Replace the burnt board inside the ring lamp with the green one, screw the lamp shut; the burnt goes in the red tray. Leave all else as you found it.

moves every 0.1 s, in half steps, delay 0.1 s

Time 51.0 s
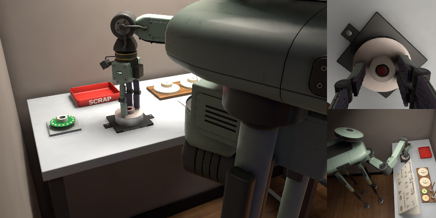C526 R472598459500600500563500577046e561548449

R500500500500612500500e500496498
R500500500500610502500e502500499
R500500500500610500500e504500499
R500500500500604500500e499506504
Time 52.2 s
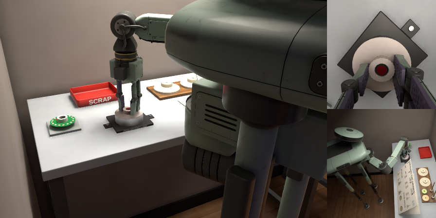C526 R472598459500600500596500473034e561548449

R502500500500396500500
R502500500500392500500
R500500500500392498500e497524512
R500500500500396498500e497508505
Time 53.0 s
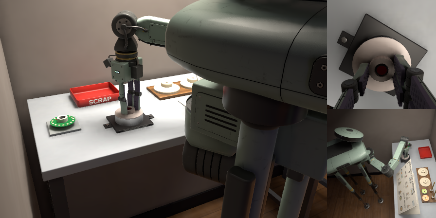C526 R472598459500600500538500593034e560556453

R499500498502396500500e497508503
R499500498502394500500e498504501
R499500498500394500500e498502501
R499500498500394500500e500494498
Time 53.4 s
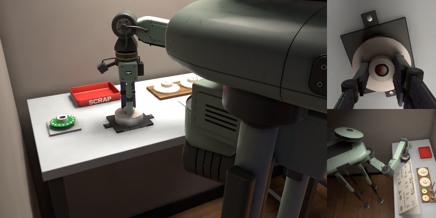C526 R472598460500600500462500593034e560557453

R499500498500394500500e500500500
R499500496500394500500e500496498
R499500496500394500500e500500500
R499500496500394500500e500496498
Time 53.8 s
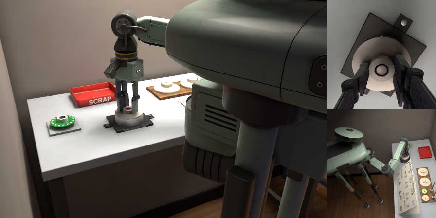C526 R472598460500600501405500531034e560556453

R499500496500392500500
R499500496498392500500e502502500
R499500494498396500500e500500500
R501500494498392500500e503492497
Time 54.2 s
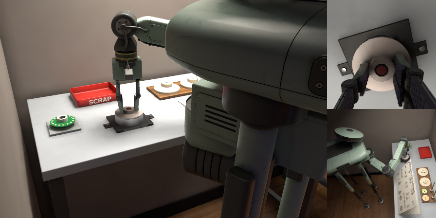C526 R472598460500600501411500455034e560557453

R501500494498394500500e500504502
R501500494499402498500
R501500494499438498500
hold
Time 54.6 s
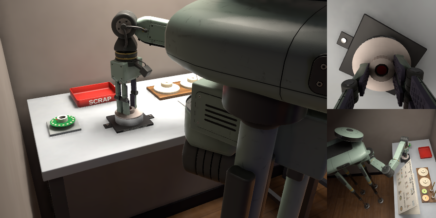C526 R472598460500600500455500411034e559559454

R503500497500496500500
hold
hold
R503500497499502498512
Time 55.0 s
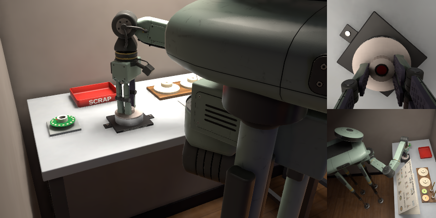C526 R472598460499600501459500409034e560560454

R503500497499504498500
hold
R500500500500508500500
R500500500500546500500
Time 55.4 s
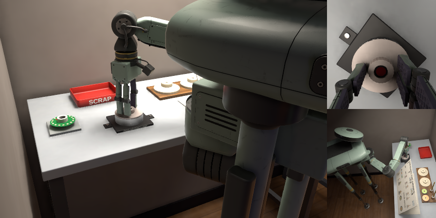C526 R472598459500600500456500410046e559559454

R500500498500588500500
R500500500500608500500e507452479
R500500500500610500500
R500500500500612500500
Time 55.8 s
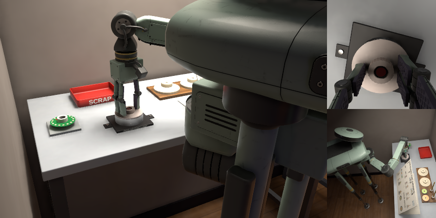C526 R472598459500600500408500461046e561551451

R500498500500610502500e502484492
R500498500500610502500e503494497
R500500500500614502500e502500499
R500500500500610500500e500506502
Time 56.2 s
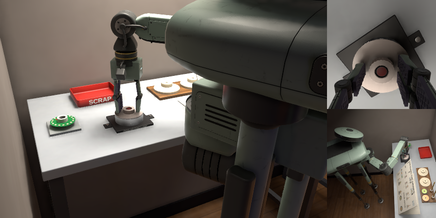C526 R472598459500600500405500531046e561548449

R500500500500612500500e500504502
R500500500500612500500e499506504
R500500500500612500500e500494498
R500500500500610500500e500500500
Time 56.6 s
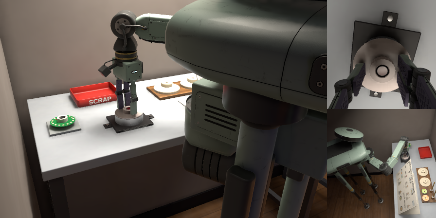C526 R472598459500600500467500594046e561548449

R500500500500612500500e500500500
R500500500500610502500e502504500
R500500500500610500500e501494496
R500500500500612500500e500498498
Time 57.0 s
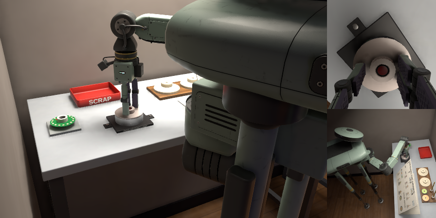C526 R472598459500600500547500588046e561548449

R500500500500610500500e501506502
R500500500500610502500e502502500
R500500500500612500500e499506504
R500500500500610500500e499494498
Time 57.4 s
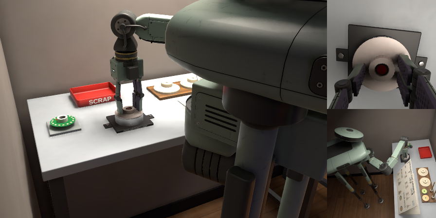C526 R472598459500600500594500535046e561549449

R500500500500604500500e502502500
R500500500500582500500e500504502
R500500500500552500460
R500500500500526500460
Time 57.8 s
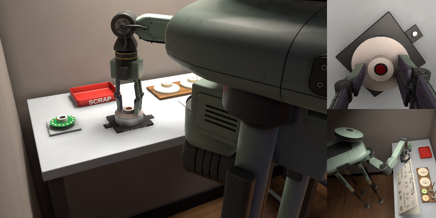C526 R472598459500600500595500469046e561548449

R500500500500510500460
R500500500500502500460
R502500500498494500500
R502500500500458500500
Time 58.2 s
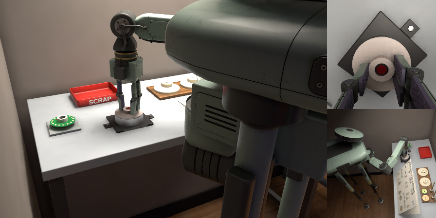C526 R472598459500600500592500462034e561548449

R502500500500416500500
R502500500500396500500
R500500500500396500500
R500500500500394500500e496518509
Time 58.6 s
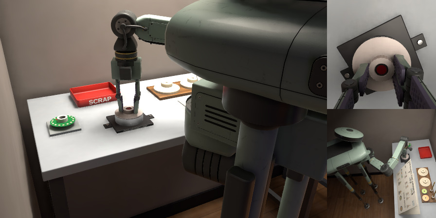C526 R472598459500600500598500520034e560556453

R500500500500394500500e497506503
R500500500500394500500e500496498
R500500500502394500500
R498500500502394500500e500504502
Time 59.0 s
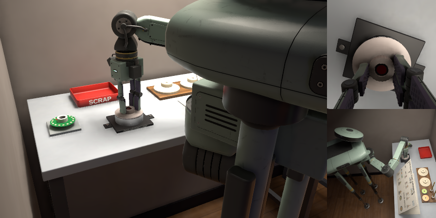C526 R472598459500600500555500583034e560557453

R498500500500394500500e500498500
R499500498500396500500e499492498
R499500498500394500500e498498500
R499500498500392500500e500494498
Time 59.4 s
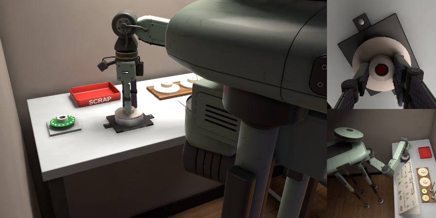C526 R472598460500600500482500598034e560556453

R499500498502392500500e500500500
R499500496502392500500e500500500
R499500496500396500500e500500500
R499500496500396500500e497508503
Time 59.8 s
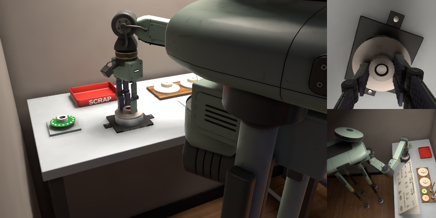C526 R472598460500600501418500557034e560556453

R499500496498392500500e502502500
R499500496498392500500e500504502
R499500494498392500500e500494498
R501500494498394500500e498498500
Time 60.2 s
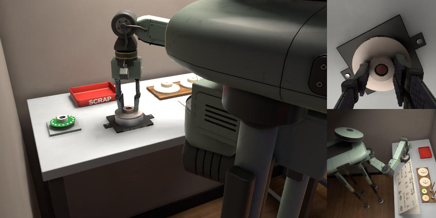C526 R472597460500600501402500482034e560557453

R501500494500394500500e500496498
R501500494500392498500
R501500494499402498500e493524511
R501500494499438498500
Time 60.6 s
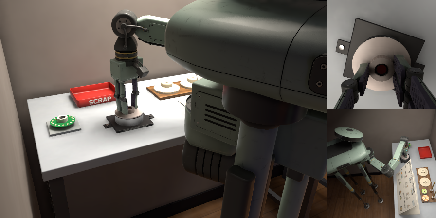C526 R472597460499600500449500414034e559559454

hold
R503500497
hold
R503500497499500498512
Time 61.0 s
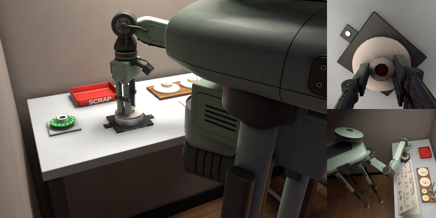C526 R472597460499600500459500409034e559560455

R503500497499502498500
R501500496500504500500
hold
R500500500500508500500
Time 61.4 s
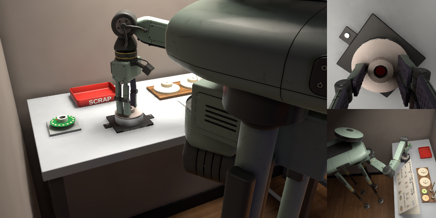C526 R472597459500600500457500410046e559560454

R500500500500546500500
R500500500500586500500
R500500500500608500500
R500500500500610500500e507452479
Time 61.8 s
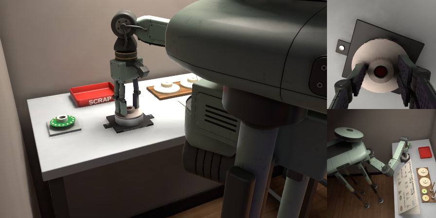C526 R472597459500600500418500442046e560554452

R500500500500614500500
R500500500500610502500e505478489
R500500500500612502500e504488493
R500500500500612502500e502500499
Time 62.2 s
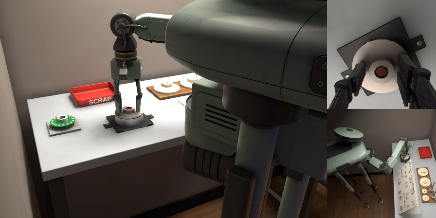C526 R472598459500600500405500531046e561548449

R500498500500612500500e500498498
R500500500500612500500e500504502
R500500500500612500500e499508504
R500500500500612502500e502502500
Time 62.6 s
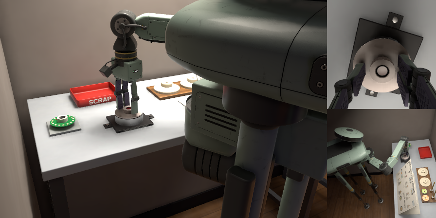C526 R472597459500600500458500591046e561548449

R500500500500612502500e500498498
R502500500500612500500e501494496
R500500500498612500500e500504502
R500500500500612500500e500502502
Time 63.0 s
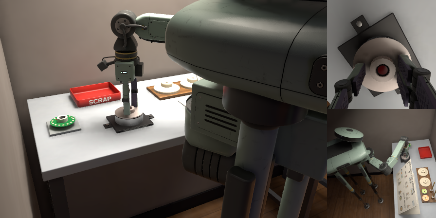C526 R472597459500600500528500596046e561548449

R500500500500610500500e500504502
R500500500500612500500e500496498
R500500500500612500500e500498500
R500500500500612500500e500504502
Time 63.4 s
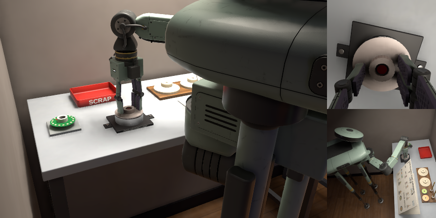C526 R472597459500600500594500535046e561548449

R500500500500612500500e500502500
R500500500500606500500e499508504
R500500500500580500500
R500502500500552500460e502498499
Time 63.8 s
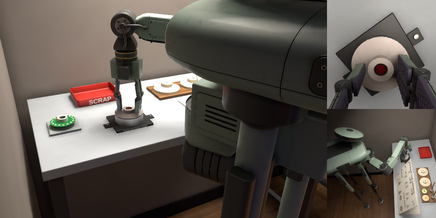C526 R472598459500600500595500470046e561548449

R500500500500528500460
R500500500500512500460
R500500500500502500461
R502500500500492500500
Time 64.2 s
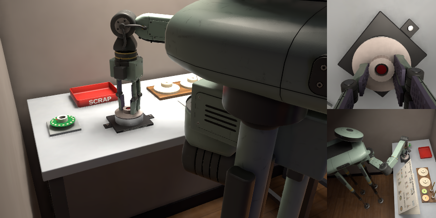C526 R472597459500600500592500461034e561548449

R502500500500456500500
R502500500500418500500
R502498500500398500500
R500498500500392500500
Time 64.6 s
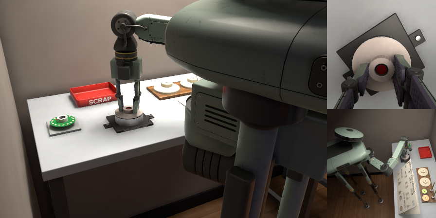C526 R472597459500600500599500510034e561554452

R500498500500394500500e496516507
R500498500500396500500
R500498500500394500500e500494498
R500498500500392500500
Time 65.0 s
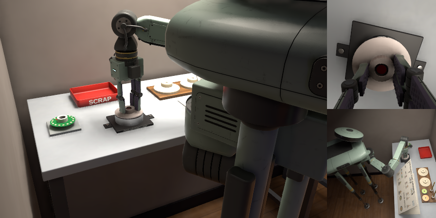C526 R472597459500600500563500578034e560557453

R498498500502396500500e501490496
R498498500502396500500e498496500
R499498498500396500500e503492497
R499498498500394500500e500500500
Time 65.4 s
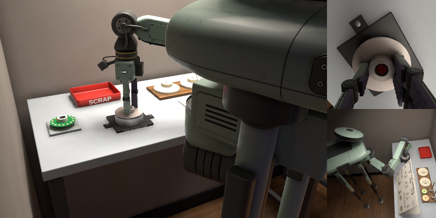C526 R472597460500600500481500598034e560556453

R499498498500392500500e501492496
R499496498500396500500e500502502
R499496496500396500500e500502502
R499496496500394502500e500504502
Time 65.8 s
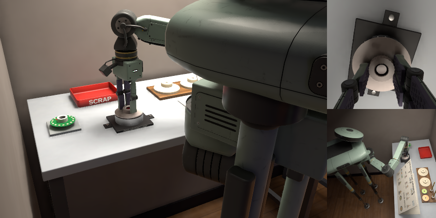C526 R472597460500600500424500565034e560556453

R499496496500392500500e500496498
R499496496500394500500e498498500
R499496494500392500500e500496498
R499496494498394500500e500498500
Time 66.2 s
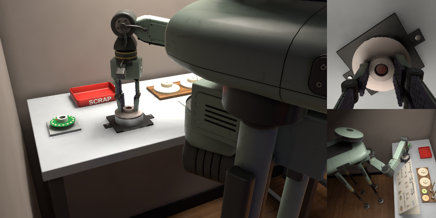C526 R472597460500600501400500491034e560556453

R501496494498394500500e500496498
R501496494498394500500e500500500
R501496494498394500500
R501494494498398500500
